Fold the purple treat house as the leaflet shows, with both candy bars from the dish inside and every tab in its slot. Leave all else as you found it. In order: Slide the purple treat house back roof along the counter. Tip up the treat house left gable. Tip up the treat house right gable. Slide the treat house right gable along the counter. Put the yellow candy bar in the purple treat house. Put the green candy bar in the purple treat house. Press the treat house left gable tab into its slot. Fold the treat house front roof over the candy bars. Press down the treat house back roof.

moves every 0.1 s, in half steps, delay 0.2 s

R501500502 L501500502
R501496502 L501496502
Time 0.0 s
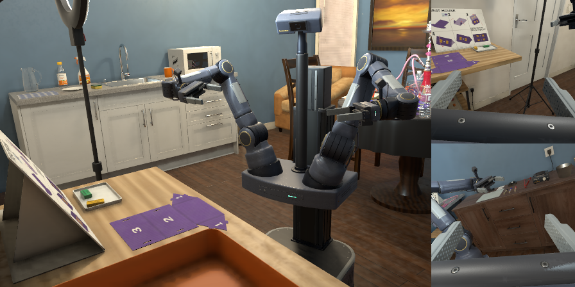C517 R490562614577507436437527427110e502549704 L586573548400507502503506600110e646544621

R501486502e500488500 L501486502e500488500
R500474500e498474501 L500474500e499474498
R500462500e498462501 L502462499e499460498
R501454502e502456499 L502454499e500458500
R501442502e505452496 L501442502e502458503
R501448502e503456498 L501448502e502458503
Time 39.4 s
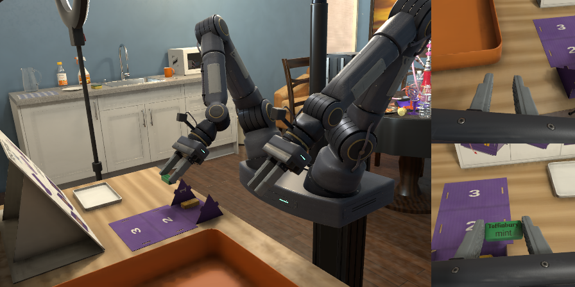C517 R462599493434561456445500583049e495503567 L512588440430567474466500594026e611501478

R570518474
R539514486
R515504497
hold
hold
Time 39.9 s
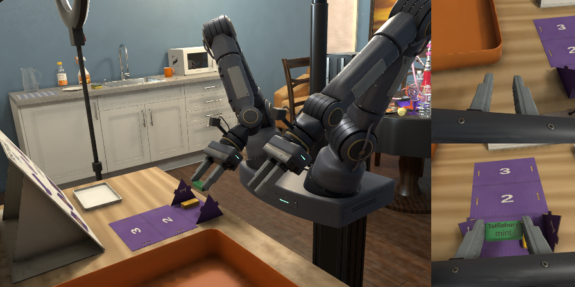C517 R479602486435561456444500583049e499505557 L512588440430567475466500594026e611501478

hold
hold
hold
R501498504
hold
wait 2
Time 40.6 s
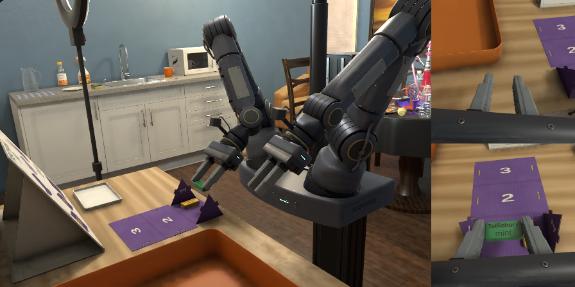C517 R479602486435562456444500583049e499505557 L512588440430567475466500594026e611501478

R491518487
R481536474
R479548471e487530445
R485546479
R492540489
R495532496
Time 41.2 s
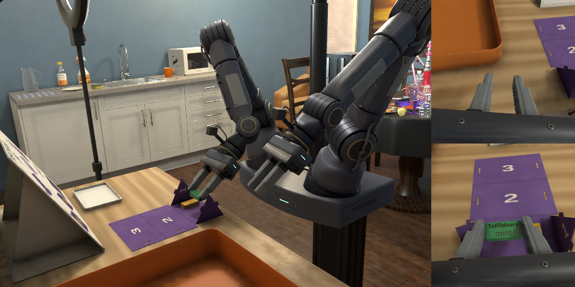C517 R476610481435562456444500583049e497510547 L512588440430567475466500594026e611501478

R498526501
R502522503500500500509
R502514503
hold
hold
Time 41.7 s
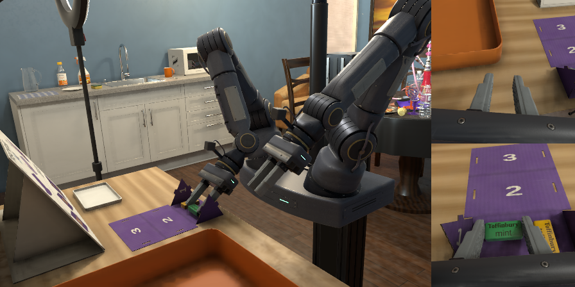C517 R475618480435562456444500583049e495515541 L512588440430567475466500594026e611501478

hold
hold
R507468507
R514438512
R516420523
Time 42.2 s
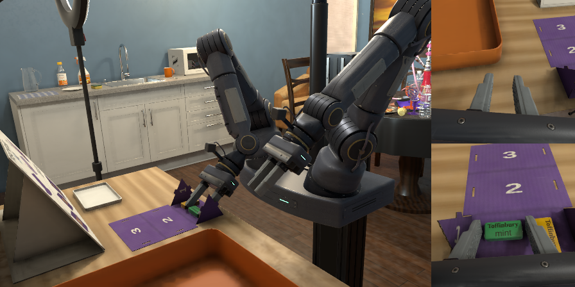C517 R475616480435562456444500583058e496513543 L512588440430567475466500594026e611501478

R510420535500498500479
R493438559502490496500
R474460580504484495460
R460474598504482495500
R462482594504482495500
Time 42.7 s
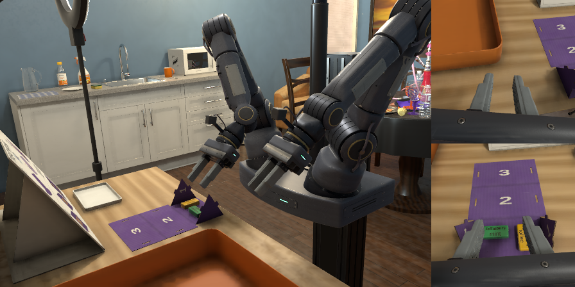C517 R475599492439563453439500579037e499502568 L512588440430567475466500594026e611501478

R477490561503488498500
R492496523 Le505504494
hold
Le507506490
hold
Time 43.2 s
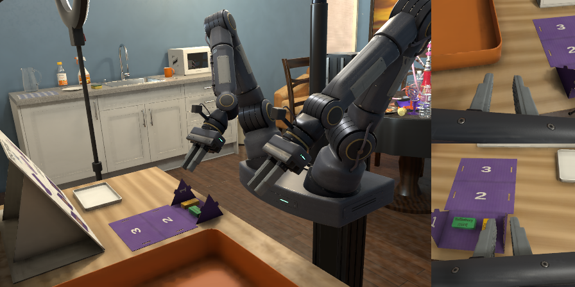C517 R470597504444566449432500574018e501499585 L512588441430567475466500594026e612502478

Le509508489
Le511508487
Le513510483
Le513510483
Le515514479
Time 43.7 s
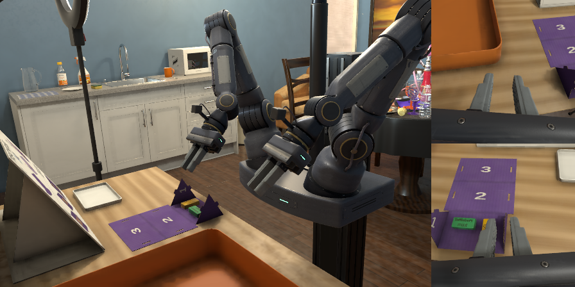C517 R470597504444566449432500574018e501499585 L512588440430567475466500594026e614503474

R496500508500498500482 L501498504e511512485
R478498524500492497500 L496502515498496501500e490494507
R459498542502486496500 L493506527498494501500e472480525
R448498545502484496500 L491510539500494500500e467478526
R442504529503482498500 L493512542501492502500e474486512
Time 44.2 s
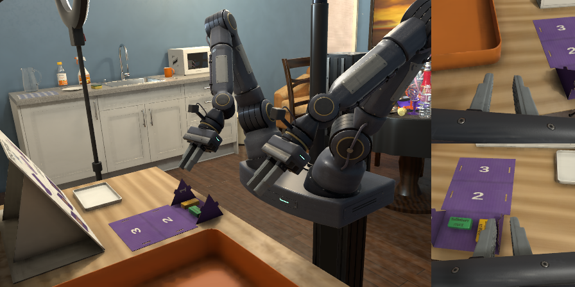C517 R465597508448567447429500570018e502499591 L511589443430566473464501593026e614503474

R435508512503480498500 L490512544500492503500
R431512503503478498500 L487510547498492504500
R417516498503476498500 L485514555498490504500
R408518492503472498500 L484516563501488504500
R415518485499470498500 L484516566501488504500
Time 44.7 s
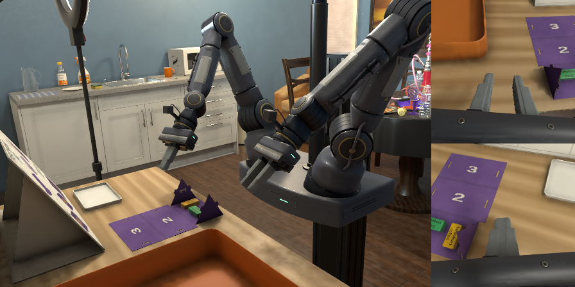C517 R447599511460569440417500555000e495502595 L509592455431565467458501591026e605500476

R434514476496468501500 L485518568500486503500
R453510472490466503500 L485518568498486504500
R466508470488464504500 L485520565498488504500
R470508472485464503500 L483526559496490505500
R474506467485464503500e434576525 L484536549497492507497
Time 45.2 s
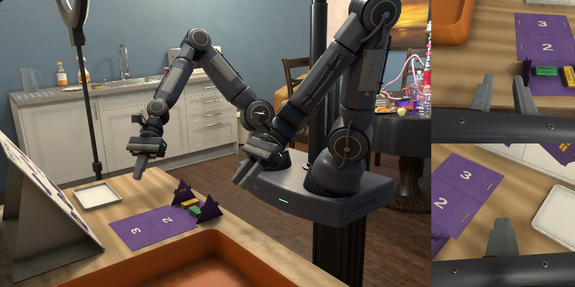C517 R431604506480567428404501529000e475516600 L504597472434562459447500585026e585495484

R474508467485464503500e437578516 L481544536494496509500
R475508466485466503500 L484546522493498510495
R478506466487466502500 L486544515495500511500
R483506473490472503500 L488536511497500510500
R494502485494484502500 L496518505
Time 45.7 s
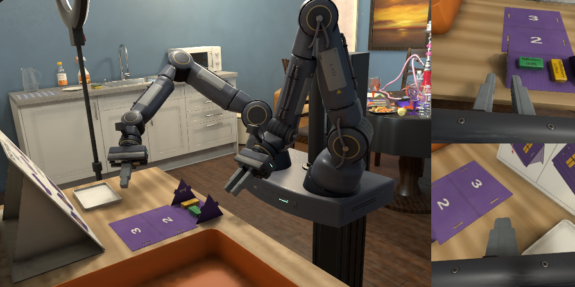C517 R423606497503557418400501496000e459535603 L499608480431555453444501583021e555500500

hold
hold
hold
hold
hold
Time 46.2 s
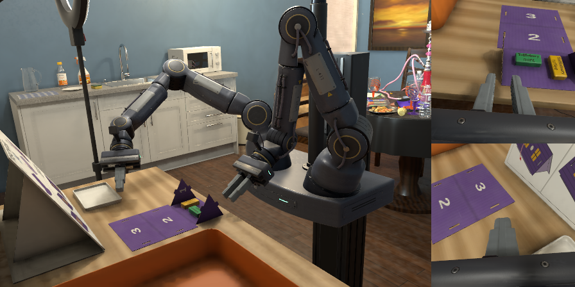C517 R422607495509554417401500489000e457539601 L498610481430553453444500583021e549502503

R503498498 L502500499
hold
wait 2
R507508493 L487512489e474514474
R511520485 L470524479e451526456
R515532479 L462530475e448532451
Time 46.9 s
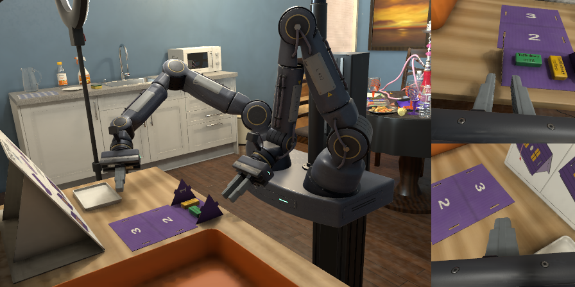C517 R423607495509554416401500489000e457539601 L497611481430553453444500583021e547503501

R518534477 L465528479500502500500e456532456
R518530480500502500500 L476522483e466526463
R515524484 L485516489e475520472
R510514490 L494508495
L499502498
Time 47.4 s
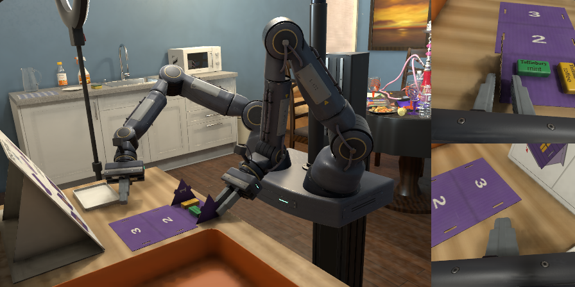C517 R426615489508554416400500490000e454544598 L489618475430553453444500583021e537510490

hold
L502498499500500500479
L502500499
hold
hold
L503498500
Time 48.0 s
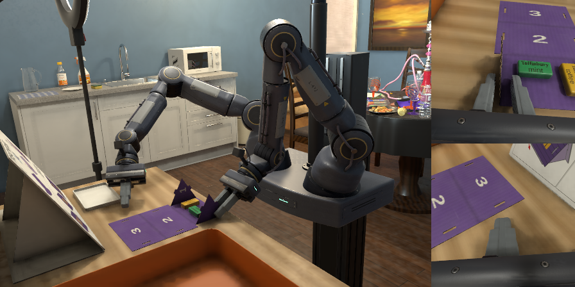C517 R426616489508554416400500490000e453545598 L488619475430553453444500583020e536511490

hold
hold
hold
L503496500495500506500
L503494500492500513500e473522497
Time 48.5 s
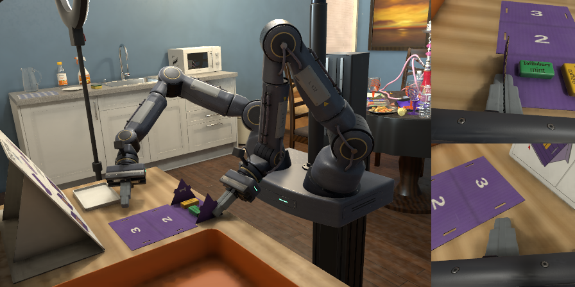C517 R426616489508554416400500490000e453545598 L488619475430553453444500583000e536511490

L504494502490500517500e463532487
R505498496 L504494499490500517500e460538482
R515500479 L506494501489500515500e459538488
R528502460 L506496501491500514500e464536491
R534504451 L503498500494500509500
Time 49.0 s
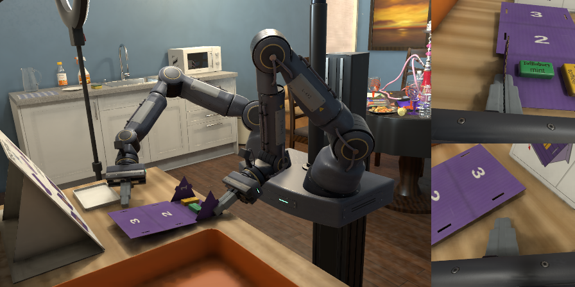C517 R427616487508554416400500490000e453545597 L489617475424540449444500583000e528518488

R533502454
R515498467500496500500 L500498500503500498500e505496484
R498490480500492500500 L500500500505500494500e517488468
R497464490503488500500 L498504501508502487500e530484456
R507436503504484502500 L500506503510504483500e540478449
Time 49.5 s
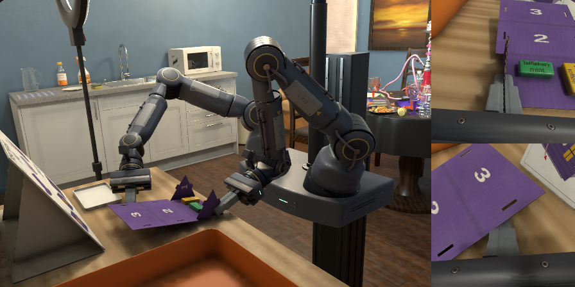C517 R432616478511554417401500487000e452545589 L489617475424538447443500582000e526520485

R527410513507478503500 L501504502512504482500
R542408527508474501510 L500504500511504485500
R560410538508474501500 L500502500507502490500
R572420549510474503525
R583440554508472504500 L503500500502500499500
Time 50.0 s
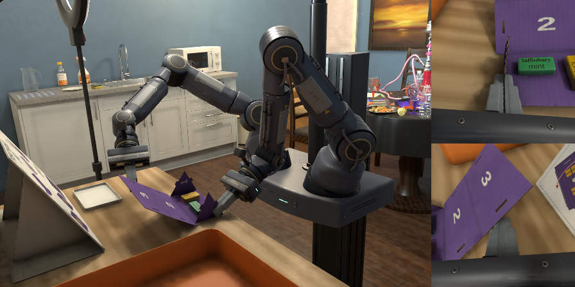C517 R439596482525559424405500469004e461530590 L488618475429552453444500583000e536515477

R583462554508472504521e537462530 L503500500
R576482547510474503500e528474525
R563500536510478503511
R558516525508484504500
R553526519508490504500
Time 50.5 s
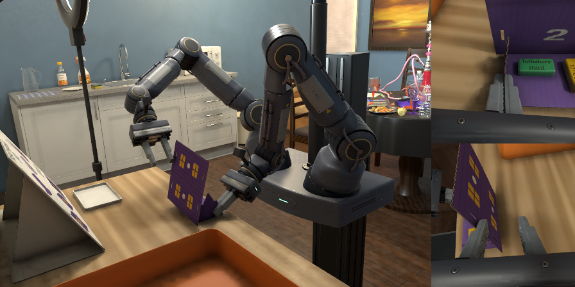C517 R458588495539566436414500448050e470519596 L488619475429553453445500583000e536514477

R544530513
R537532507503498500500
R525530504
R519526499
R510516497
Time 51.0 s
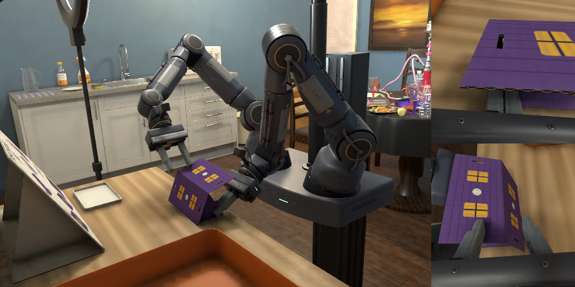C517 R468595498540570440417500444050e472518597 L488619475429552453445500584000e536514476

hold
hold
hold
R500498500500500500510 L503496500500500500518
hold
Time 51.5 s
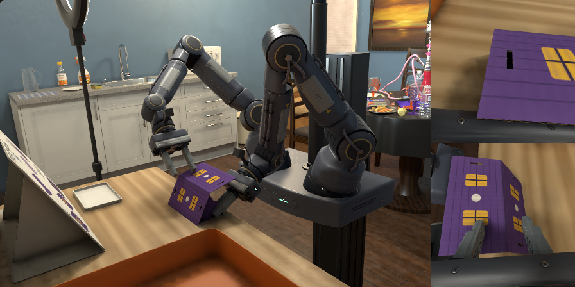C517 R469597498540569440417500444050e471519597 L488619475429553453444500583000e536514476

R504498502 L512494506500500497500
R510498503 L522494514502500496500
R511500505 L530494521505500494500
R512502503 L534494520505500494500
R512510503 L536492519506500491500
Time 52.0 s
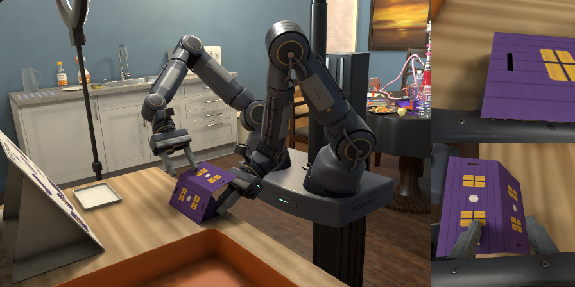C517 R470597499540569440417501444060e472518597 L492618478431556454444500583018e539512477

R512518503 L537490517506500491503
R510526503 L535486504506504491500
R507530500 L532484489506508491504
R501532494 L528482477504510492500
R493532490 L525482472504512492500
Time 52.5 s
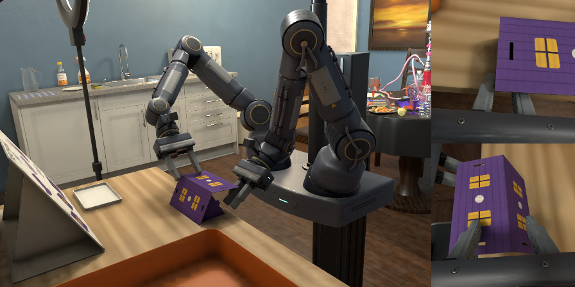C517 R472602499540569440417501444060e470520597 L500615480434563459447500585025e551506476

R487526489 L522482472504512492500
R489522491501500502486 L522480472504510495505
R495516494 L520484476504508495500
R502512499 L516488481502506496500
L509490489500504497500
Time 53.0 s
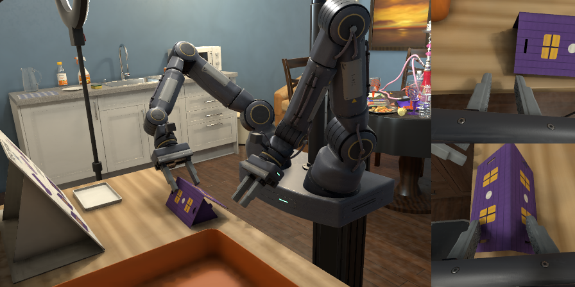C517 R470609497540570441417500444060e466524594 L506610473435568467455500589030e572500471

R504504502500500500500 L505496496
hold
R504502502502500499495
hold
hold
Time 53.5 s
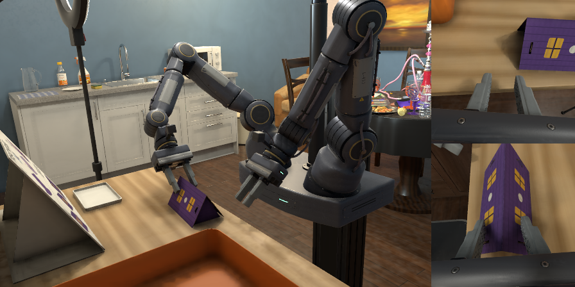C517 R470609497539569440417499445043e466524594 L507609471435569468456500590030e577500471

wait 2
R504482502500500497515 L504486495501502502512
R504462502500500497536e514486509 L505474486501506502530
R502444503500500500500e522478514 L506462481500508500500
R498438511500500500540 L506458478500508500540
R488442531497506500533 L505454479498508501540
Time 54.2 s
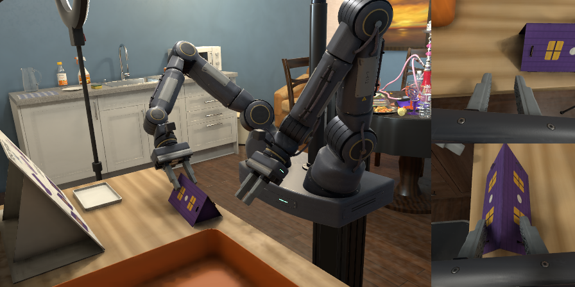C517 R470604497540569440417500445053e468522596 L507606470434569470459500591031e587499473

R479450552496512498528 L506456478498508501540
R471462573495516496500 L505456479500508500531
R469468579493516497507 L506458478500508500530
R470474578493516497500 L505460479500508503500
R474476566495514496500 L504468485500508503500
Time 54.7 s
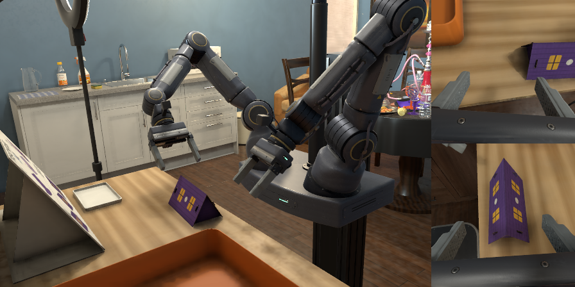C517 R465592509535567435412500453109e481514608 L508595464432569475465500594102e605500478

R485486541 L501480492
R496496515 L502492499
R501500502500500500500 L502498499
hold
hold
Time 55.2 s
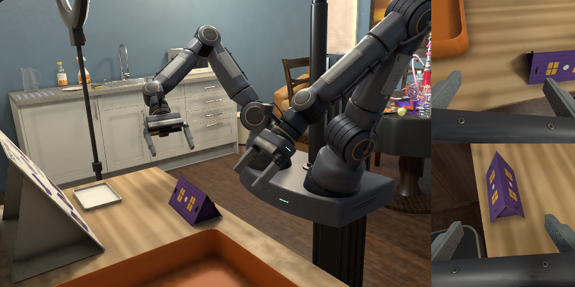C517 R460588521531564430409500459110e487511612 L509589461430568478469500595110e610500480

hold
hold
hold
L502498503
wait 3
L503500500
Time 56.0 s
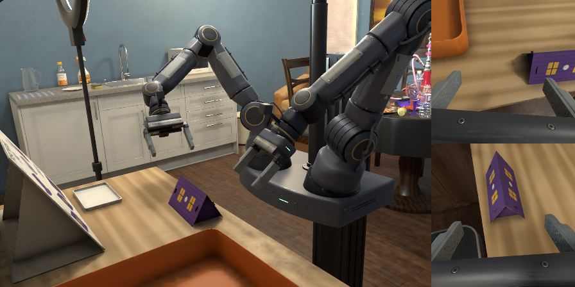C517 R460588520531564430409500460110e487511612 L509589461430568478469500595110e611500480

hold
hold
hold
hold
hold
hold
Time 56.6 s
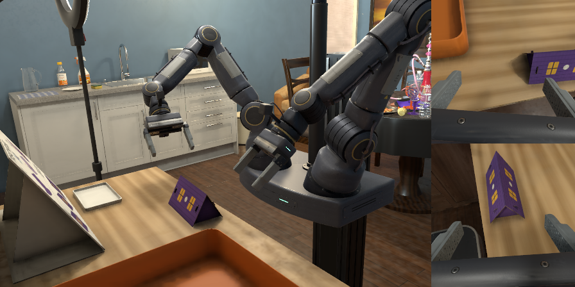C517 R460588520531564430409500460110e487511612 L509589461430568478469500595110e610500480

hold
hold
hold
hold
hold
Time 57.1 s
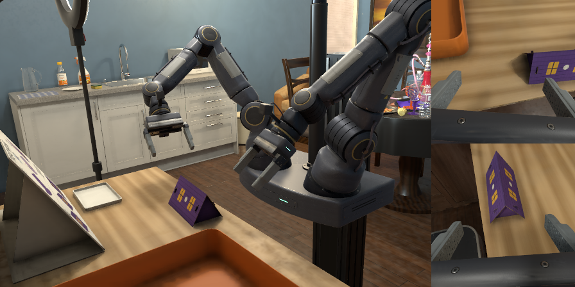C517 R460588520531564430409500460110e487511612 L509589461430568478469500595110e610500480

done
